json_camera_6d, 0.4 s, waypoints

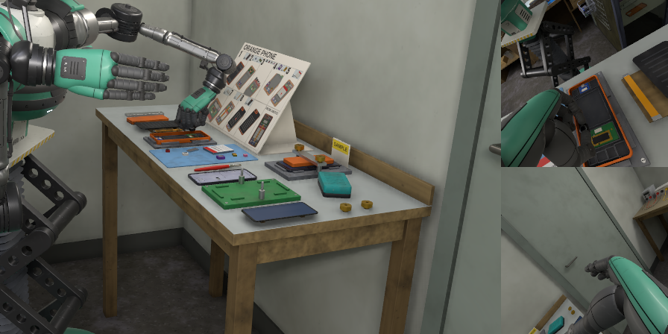R -191 -166 1080, 58 -2 81, 81 15 -57, 96, tips 15 -12 123, 21 106 124, 4 106 125, -13 107 122, -28 104 102. L -176 -110 1915, -5 90 44, 84 -20 50, 3, tips 18 -33 106, 18 -59 107, 7 -43 69, -10 -41 61, -21 -40 56. Camera 1354, 7 -95 -31
{"right": {"position": [-0.191, -0.166, 1.080], "rotation": [0.110, -0.989, -0.098, 0.805, 0.146, -0.575], "gripper": 0.096, "thumb": [0.015, -0.012, 0.123], "index": [0.021, 0.106, 0.124], "middle": [0.004, 0.106, 0.125], "ring": [-0.013, 0.107, 0.122], "little": [-0.028, 0.104, 0.102]}, "left": {"position": [-0.176, -0.110, 1.915], "rotation": [-0.535, -0.397, 0.746, 0.843, -0.200, 0.499], "gripper": 0.003, "thumb": [0.018, -0.033, 0.106], "index": [0.018, -0.059, 0.107], "middle": [0.007, -0.043, 0.069], "ring": [-0.010, -0.041, 0.061], "little": [-0.021, -0.040, 0.056]}}

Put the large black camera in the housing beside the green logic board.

{"right": {"position": [-0.191, -0.166, 1.079], "rotation": [0.110, -0.989, -0.098, 0.806, 0.146, -0.573], "gripper": 0.096, "thumb": [0.015, -0.012, 0.123], "index": [0.021, 0.106, 0.124], "middle": [0.004, 0.106, 0.125], "ring": [-0.013, 0.107, 0.122], "little": [-0.028, 0.104, 0.102]}, "left": {"position": [-0.162, -0.114, 1.970], "rotation": [-0.432, -0.484, 0.761, 0.902, -0.212, 0.377], "gripper": 0.001, "thumb": [0.018, -0.034, 0.106], "index": [0.018, -0.057, 0.106], "middle": [0.007, -0.043, 0.068], "ring": [-0.010, -0.041, 0.062], "little": [-0.021, -0.040, 0.056]}}
